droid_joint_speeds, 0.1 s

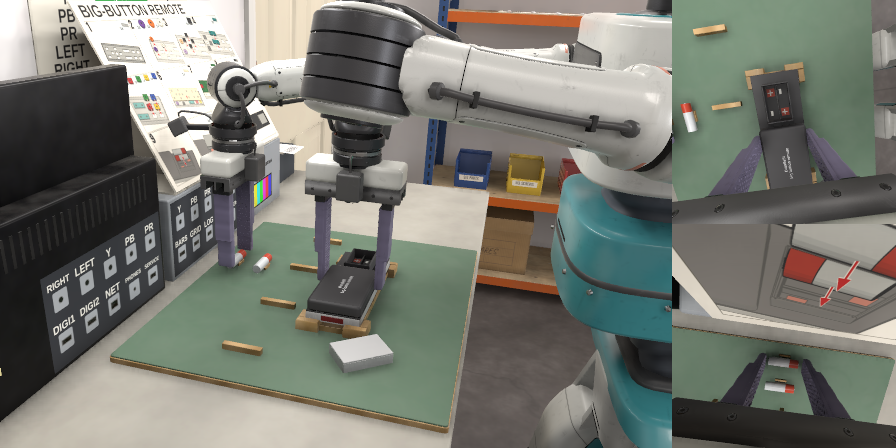R joints 89 -2 -96 36 -85 85 -140, 609 -43 881, 0 0 -100, -4 -100 0, 58. L joints 100 16 -104 101 97 -78 -9, 408 20 897, 0 0 -100, -100 4 0, 71. Torso joints 345. Base. Camera 257 773 1267, 21 -91 -36, -97 -24 3

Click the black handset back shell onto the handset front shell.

[0.00, -0.01, 0.00, -0.02, 0.00, 0.00, -0.01, 0.54, -0.03, 0.00, -0.02, -0.01, -0.03, 0.02, 0.00, 0.51, 0.000, 0.000, 0.000, 0.00]
